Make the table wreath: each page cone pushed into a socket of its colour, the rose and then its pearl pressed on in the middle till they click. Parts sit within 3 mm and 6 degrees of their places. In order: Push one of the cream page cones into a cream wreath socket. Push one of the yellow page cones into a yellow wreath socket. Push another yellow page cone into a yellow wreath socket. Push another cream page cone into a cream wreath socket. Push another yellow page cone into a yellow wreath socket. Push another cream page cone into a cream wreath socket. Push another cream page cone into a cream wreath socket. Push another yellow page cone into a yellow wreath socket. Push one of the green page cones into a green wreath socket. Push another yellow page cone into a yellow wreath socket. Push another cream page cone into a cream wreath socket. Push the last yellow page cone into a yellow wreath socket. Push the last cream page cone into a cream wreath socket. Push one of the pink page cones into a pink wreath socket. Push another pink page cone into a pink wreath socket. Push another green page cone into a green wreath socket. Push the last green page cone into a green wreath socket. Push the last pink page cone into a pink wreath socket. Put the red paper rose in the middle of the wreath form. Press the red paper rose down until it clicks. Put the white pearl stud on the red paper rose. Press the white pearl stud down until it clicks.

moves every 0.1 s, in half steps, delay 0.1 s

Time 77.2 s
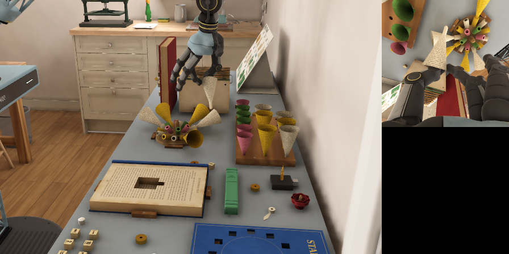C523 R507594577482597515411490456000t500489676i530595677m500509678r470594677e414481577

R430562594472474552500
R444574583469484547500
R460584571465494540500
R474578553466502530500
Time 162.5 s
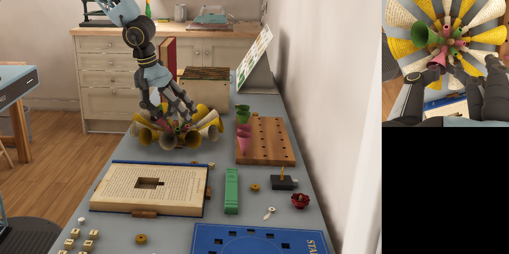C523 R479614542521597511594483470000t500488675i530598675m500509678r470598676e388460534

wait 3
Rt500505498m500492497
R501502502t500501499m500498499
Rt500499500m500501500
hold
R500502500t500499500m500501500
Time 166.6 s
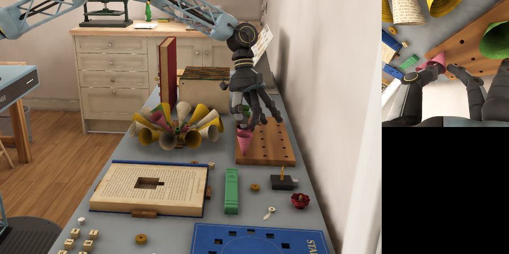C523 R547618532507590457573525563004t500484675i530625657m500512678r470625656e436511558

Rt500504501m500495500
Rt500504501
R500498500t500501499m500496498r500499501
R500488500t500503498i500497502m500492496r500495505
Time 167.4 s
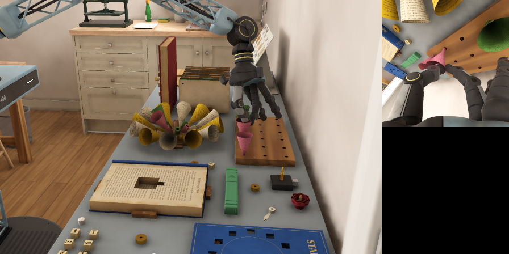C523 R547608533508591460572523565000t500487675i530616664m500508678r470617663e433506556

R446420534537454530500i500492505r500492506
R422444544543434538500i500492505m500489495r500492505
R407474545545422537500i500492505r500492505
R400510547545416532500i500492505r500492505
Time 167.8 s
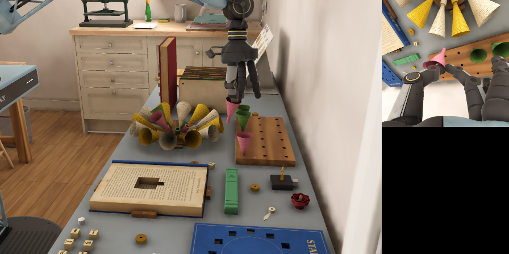C523 R533597541498599485534515593000t500487675i530607670m500508678r470607670e425494542

R399530545547416524500i500492505r500492505
R409540540543424517500i500492504
R424540531536436511500
R445532523527454506500
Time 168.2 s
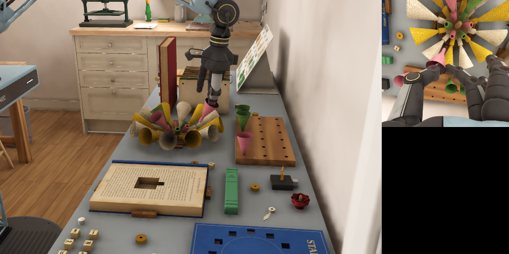C523 R513604550487599510477487597000t500487675i530597675m500508678r470600675e419490526

R464522514520470504500i500497501
R483510507
R493504504504494501500
hold
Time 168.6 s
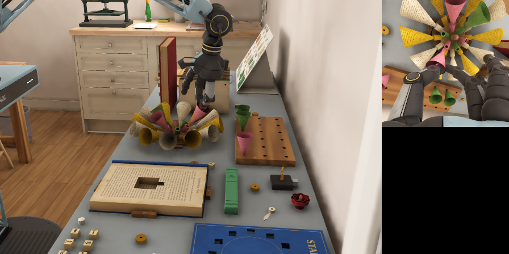C523 R510606552485598514468481593000t500487675i530595676m500508678r470599675e418491522

R499502498502500501500
R501502498
hold
R499500502499500502500
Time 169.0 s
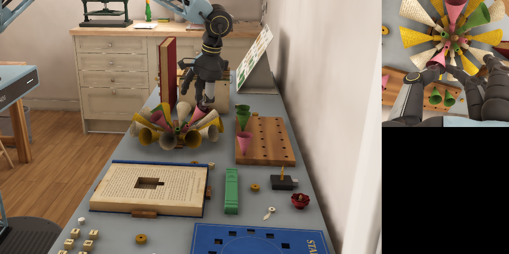C523 R510606551484598515469481593000t500487675i530595676m500508678r470599675e418491521

R499502504501500504500
R499506504502500507500
R497508503
R495508503
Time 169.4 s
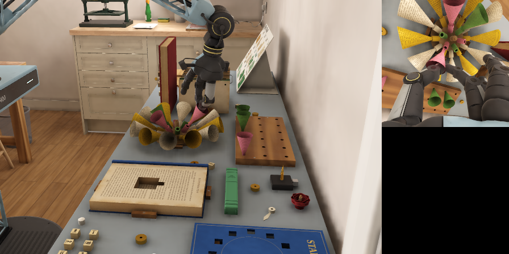C523 R510607552481597516469479593000t500487675i530595676m500508678r470599675e419493521

R493508504
R493510502
R493510502
R493510502
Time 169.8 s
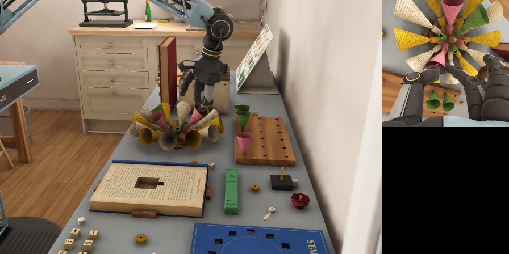C523 R508609553481597516469479593000t500487675i530595676m500508678r470599675e419493521

R493510504
R493510504
R493510502
R493508502
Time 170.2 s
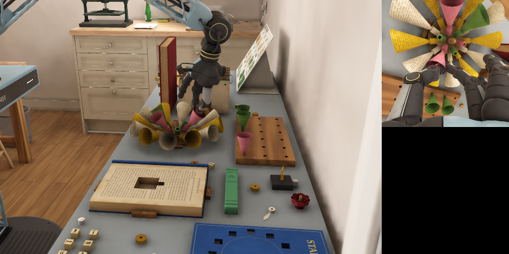C523 R507612553481597516469479593000t500487675i530595676m500508678r470599675e419493521

R493508502
R495508503
R496506501
hold
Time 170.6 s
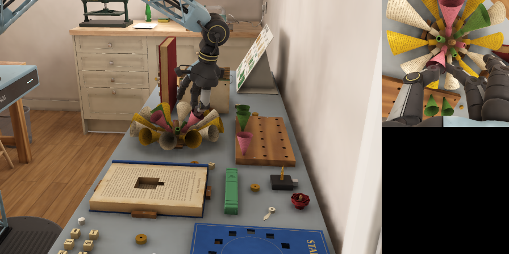C523 R506613554481597516469479593000t500487675i530595676m500507678r470599675e419493521

R500500500
hold
R500500500
hold
hold
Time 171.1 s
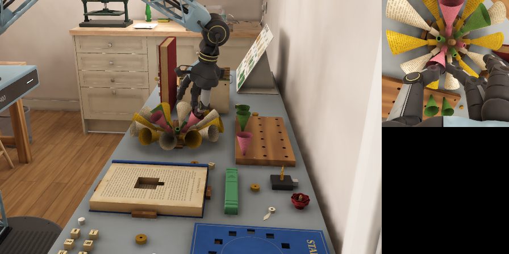C523 R506613554481597516469479593000t500487675i530595676m500507678r470599675e419493521

hold
Rt500505498m500493497
R498502499t500501500m500498500
Rt500499500m500501500
hold
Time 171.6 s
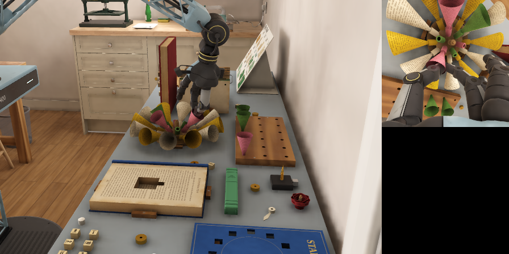C523 R506613554481597516469479593000t500487675i530595676m500509678r470599675e419493521

Rt500499500m500500499
Rt500498500m500501500
Rt500496500m500504500
R502498501t500492500i500512494m500509500r500510494
R506488500t500494500i500520489m500507500r500517489
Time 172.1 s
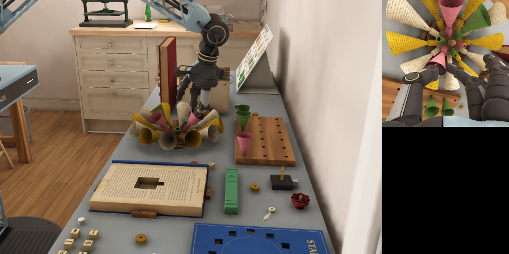C523 R506613554481597516469479593004t500484676i530595676m500511678r470600675e419493521

R516476501t500497500i500520488r500518488
R538460507493506494500i500517488r500515488
R560454516488514486500t500501500i500512491r500510492
R580458532478524475500i500509493r500507494
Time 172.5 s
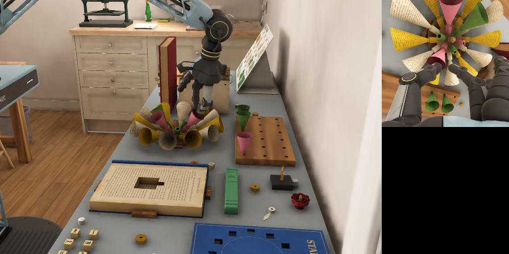C523 R511608554484598514471482594014t500480676i530618663m500517678r470619662e419492525

R592472542470532466500
R595486551468536461500
R592496555469534457500r500502498
R586500555472532454500e506494598
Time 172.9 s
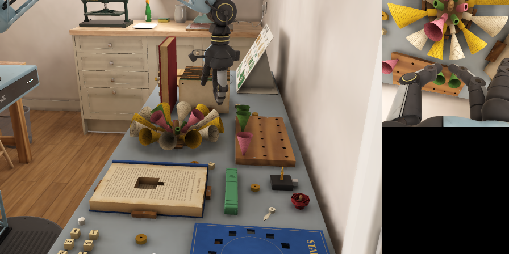C523 R530603562507600496491504600013t500480676i530624658m500517678r470623659e422489544

R576508560474528453500i500501499e509504582
R565522568478522454500e512514572
R550532569481516459500e512518579
R530536559484508468500e507514581
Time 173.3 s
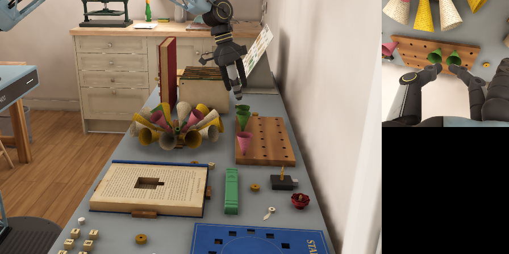C523 R546606575535590475516521597013t500480676i530623658m500517678r470623659e424492559

R514532544489502480500i500502498e502508571
R503524524493498488500e498504548
R501514511
hold
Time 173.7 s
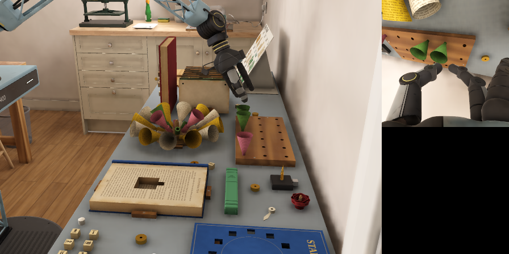C523 R548611581543585470519524595013t500481676i530623659m500517678r470623659e424493569

hold
R500500500498500499500
hold
hold
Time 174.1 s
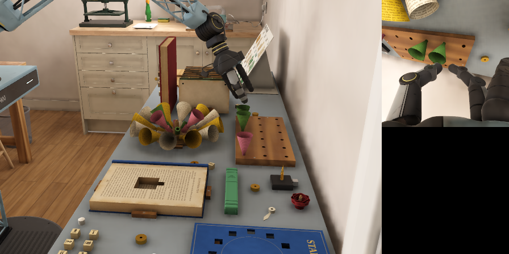C523 R548611581544584469519525595013t500481676i530623659m500517678r470623659e424493570

R497510495
R493520494501500498500
R494528492
R495526494t500501500i500502498m500498500r500502498
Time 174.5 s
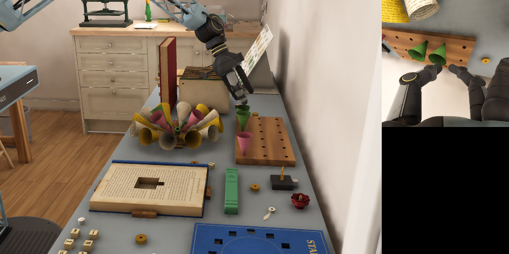C523 R548614581545584470519524595013t500481676i530623659m500517678r470623659e425494570

R497522495t500504500m500495500
R499518498
R501510498t500504500m500495500
R501504498t500504500m500495500
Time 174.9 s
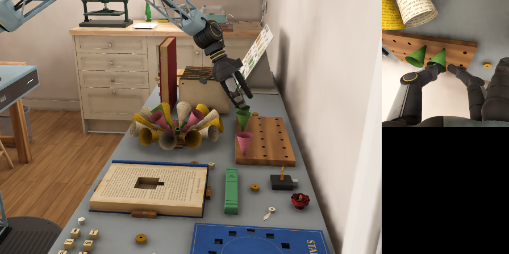C523 R547618580545584469519525595005t500484675i530622659m500513678r470622659e426495571

Rt500504500m500495500
Rt500504500m500495500
Rt500504501
Rt500501499i500502498m500496498r500502498
